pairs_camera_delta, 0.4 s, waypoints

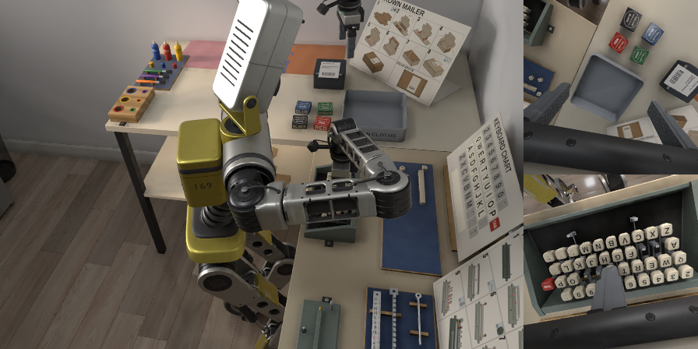R 227 38 1360, 7 72 69, 20 -69 70, 0. L 265 -407 1469, 7 72 69, -7 -68 73, 110. Base. Camera 1051, -7 -72 -69

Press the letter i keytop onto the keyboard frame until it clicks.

R: position x=+45 y=-7 z=-20 rotation rx=+0.0 ry=+0.0 rz=+0.1 grip=+20 | L: position x=+0 y=+0 z=-2 | base forward=+0 left=+0 turn_left=+0.0
